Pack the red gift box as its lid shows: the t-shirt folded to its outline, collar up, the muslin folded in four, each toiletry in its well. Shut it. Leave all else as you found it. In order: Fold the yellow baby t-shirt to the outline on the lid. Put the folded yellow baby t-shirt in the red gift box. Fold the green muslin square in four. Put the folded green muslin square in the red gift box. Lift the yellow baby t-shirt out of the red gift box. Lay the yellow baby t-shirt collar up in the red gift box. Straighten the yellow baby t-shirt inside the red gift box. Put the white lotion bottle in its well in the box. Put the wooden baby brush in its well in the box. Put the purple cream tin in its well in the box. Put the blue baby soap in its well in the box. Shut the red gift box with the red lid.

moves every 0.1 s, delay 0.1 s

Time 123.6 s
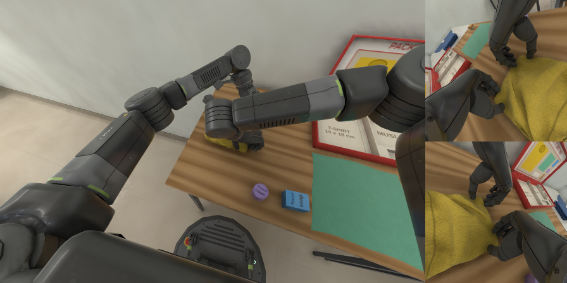C556 R524609316499600499590501544027t515526624i521568625m504568626r487568622l472570609e573536289 L532609343499600501431498572026t515474625i521432625m504433626r488432622l472430609e457567317

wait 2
R500501499 L500500499
R500503499 L500503499t500501499
R500504499 L500505499
R500505499 L500506499
R500505499
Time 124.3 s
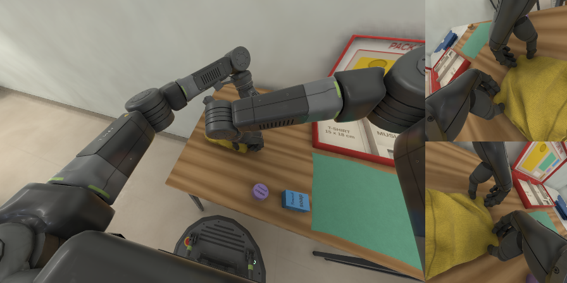C556 R524610316499600499590501544027t515526624i521568625m504568626r487568622l472570609e573536289 L532610343499600501431498572026t515474624i521433625m504433626r488432622l472430609e457568317

R500503499
L499501499t500499500i500501500m500501499r500504500l500504500
Ri500501501 L499502499t500494499i500503499m500503499r500506500l500506500
Lt501491499i500505499
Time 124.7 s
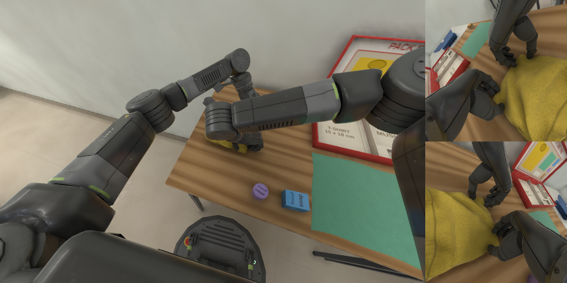C556 R524611316499600500590501544027t515526624i521567625m504568626r487568622l472570609e573537289 L532611343499600501431498572026t515474623i521433625m504433625r488433622l472432609e457568317

L500502499
L500502499m500502500r500502500
Lt500499500r500502500l500502500
Li500501500r500502500
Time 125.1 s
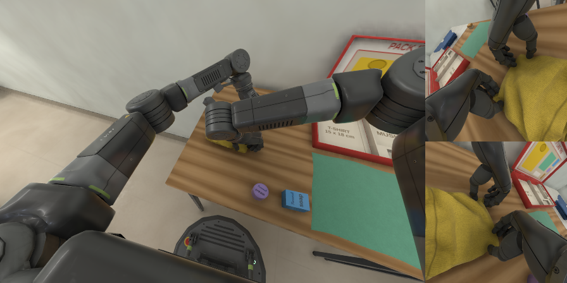C556 R524611316499600500590501544027t515526624i521567625m504568626r487568622l472570609e573537289 L532612343499600501431498572017t516468623i521436624m504436625r488438622l472436609e457569317

Lt500501500r500502500l500502500
Ri500502500 Lt500502500
Lt500502501i500500501
Lt500503501
L499502500
Ri500502501 Lr500501500l500501500
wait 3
